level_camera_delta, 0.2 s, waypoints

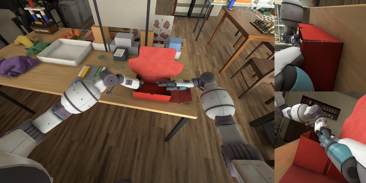R 242 639 467, -51 85 -13, -85 -47 25, 34, tips 69 129 92, 37 178 119, 7 189 127. L -6 596 544, 24 65 72, -95 1 30, 5, tips 18 -46 151, 30 -71 153, 6 -71 152. Base. Camera 631, 0 79 61, 100 0 0

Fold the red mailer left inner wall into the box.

R500504501500500500501t504499500i500500500m500500499 L502511501504502499495t505481494i499510497m500501500 B500500500
